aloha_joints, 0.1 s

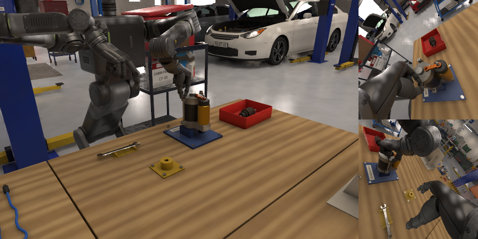R joints 129 73 -117 126 -91 57 -155, 403 -246 1082, 0 0 -100, 86 50 0, 92, tips 15 -7 124, 24 100 125, 6 100 125, -10 40 66, -22 39 59. L joints 100 -7 -107 65 99 -115 168, 457 1 996, 0 2 -100, 18 -98 -2, 3, tips 15 -34 125, 16 -60 126, 6 -43 74, -10 -40 66, -22 -39 59. Torso joints 322. Base. Camera 1147 -740 1312, -64 66 -39, 72 69 -2
[1.752, -0.125, -1.869, 1.131, 1.725, -2.012, 2.937, 0.03, 0.015, -0.034, 0.125, 0.016, -0.060, 0.126, 0.006, -0.043, 0.074, -0.010, -0.040, 0.066, -0.022, -0.039, 0.059, 2.246, 1.271, -2.035, 2.197, -1.583, 0.998, -2.709, 0.96, 0.015, -0.007, 0.124, 0.024, 0.100, 0.125, 0.006, 0.100, 0.125, -0.010, 0.040, 0.066, -0.022, 0.039, 0.059, 0.322, 0.000, 0.000, 0.000]

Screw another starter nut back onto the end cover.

[1.752, -0.127, -1.868, 1.130, 1.724, -2.013, 2.934, 0.00, 0.016, -0.042, 0.122, 0.017, -0.052, 0.123, 0.006, -0.043, 0.072, -0.010, -0.040, 0.064, -0.021, -0.039, 0.058, 2.246, 1.271, -2.035, 2.197, -1.583, 0.998, -2.710, 0.96, 0.015, -0.007, 0.124, 0.024, 0.100, 0.125, 0.006, 0.100, 0.125, -0.010, 0.040, 0.065, -0.021, 0.039, 0.060, 0.322, 0.000, 0.000, 0.000]
